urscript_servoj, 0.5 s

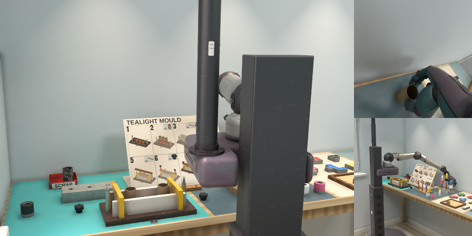R joints 6 88 -39 36 35 27 15, 782 -251 67, 1 0 -100, 78 -62 0, 35, tips 15 21 124, 23 70 125, 6 70 126, -10 40 65, -21 39 59. Torso joints 803. Base. Camera -937 355 565, 97 -14 -19, -14 -99 1
servoj([0.0995, 1.5435, -0.6839, 0.6332, 0.6102, 0.4788, 0.2671])
rq_move(163)
set_thumb([0.015, 0.021, 0.124])
set_index([0.023, 0.070, 0.125])
set_middle([0.006, 0.070, 0.126])
set_ring([-0.010, 0.040, 0.065])
set_little([-0.021, 0.039, 0.059])
set_torso([0.803])
set_base([0.000, 0.000, 0.0000])

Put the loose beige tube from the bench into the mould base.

servoj([0.0989, 1.4146, -0.6267, 0.7247, 0.6020, 0.4981, 0.1469])
rq_move(208)
set_thumb([0.016, 0.036, 0.121])
set_index([0.023, 0.063, 0.123])
set_middle([0.006, 0.062, 0.122])
set_ring([-0.010, 0.040, 0.060])
set_little([-0.021, 0.039, 0.054])
set_base([0.000, 0.000, -0.0002])
